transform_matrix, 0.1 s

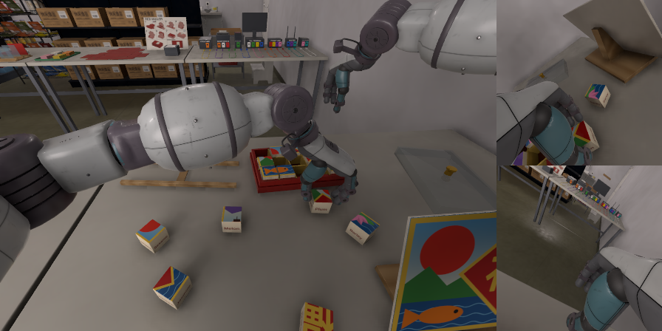R 810 -519 154, 0 0 -100, 95 -31 0, 52, tips 21 21 153, 30 94 155, 6 94 155. L 537 -319 46, -1 0 -100, 37 93 -1, 52, tips 21 -22 153, 30 -94 155, 6 -94 154. Base. Camera 267 -28 430, 73 -25 -63, -33 -94 0
right matrix: 0.307 0.952 0.001 0.810 0.952 -0.307 0.001 -0.519 0.002 0.001 -1.000 0.154; gripper: 0.052; thumb: 0.021 0.021 0.153; index: 0.030 0.094 0.155; middle: 0.006 0.094 0.155
left matrix: -0.928 0.373 -0.005 0.537 0.373 0.928 -0.005 -0.319 0.003 -0.006 -1.000 0.046; gripper: 0.052; thumb: 0.021 -0.022 0.153; index: 0.030 -0.094 0.155; middle: 0.006 -0.094 0.154
base: 0.000 0.000 0.000

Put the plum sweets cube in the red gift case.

right gripper: 0.053
left matrix: -0.928 0.373 -0.005 0.537 0.373 0.928 -0.005 -0.319 0.003 -0.006 -1.000 0.045; gripper: 0.041; thumb: 0.021 -0.028 0.153; index: 0.030 -0.088 0.155; middle: 0.006 -0.089 0.154
